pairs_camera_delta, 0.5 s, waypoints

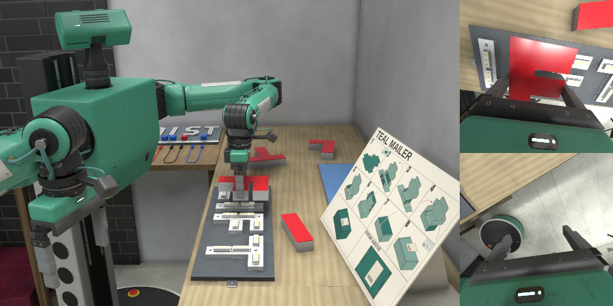R -243 168 701, 4 94 34, -35 33 -87, 110. L 34 95 1264, 5 94 34, -10 34 -93, 102. Base. Camera 606, -4 -94 -34

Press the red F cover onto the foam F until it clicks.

R: position x=+0 y=+0 z=+0 rotation rx=+0.0 ry=+0.0 rz=-0.1 | L: position x=-18 y=+47 z=-77 rotation rx=-0.4 ry=-1.0 rz=-0.2 grip=-10 | base forward=+0 left=+0 turn_left=+0.0
